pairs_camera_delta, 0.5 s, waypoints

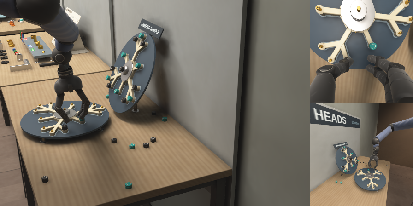R -333 51 1764, 11 90 42, 91 -26 33, 37, tips 0 -35 181, 15 26 178, -15 25 178. Base. Camera 822, -2 -92 -39

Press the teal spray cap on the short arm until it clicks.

position x=+38 y=-23 z=+62 rotation rx=+0.1 ry=+0.2 rz=-0.4 grip=-7 thumb thumb_x=+0 thumb_y=+7 thumb_z=-4 index index_x=+0 index_y=+0 index_z=+0 middle middle_x=+0 middle_y=+0 middle_z=+0 | base forward=+0 left=+0 turn_left=+0.0
